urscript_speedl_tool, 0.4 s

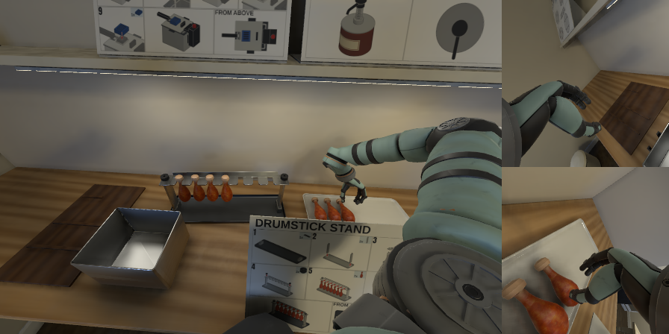R 401 504 432, -1 96 -26, 100 -1 -6, 38, tips 13 14 104, 20 65 106, 5 65 105. L -445 180 183, -14 97 21, 92 20 -32, 36, tips 13 -15 104, 20 -64 105, 5 -64 105. Base. Head -27 36. Camera 1468, 1 62 78, 100 -2 0

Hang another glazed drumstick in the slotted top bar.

speedl(in_tool([0.028, -0.002, 0.104, 0.00, 0.00, 0.00]), a=5) # right
rq_move(138) # right
set_thumb([0.000, 0.004, 0.000]) # right
set_index([0.000, -0.005, 0.000]) # right
set_middle([0.000, -0.004, 0.000]) # right
speedl(in_tool([0.000, 0.000, 0.000, 0.00, 0.00, 0.00]), a=5) # left
rq_move(141) # left
set_thumb([0.000, 0.000, 0.000]) # left
set_index([0.000, 0.000, 0.000]) # left
set_middle([0.000, 0.000, 0.000]) # left
set_base([0.000, 0.000, 0.000])
set_head([0.00, 0.00])
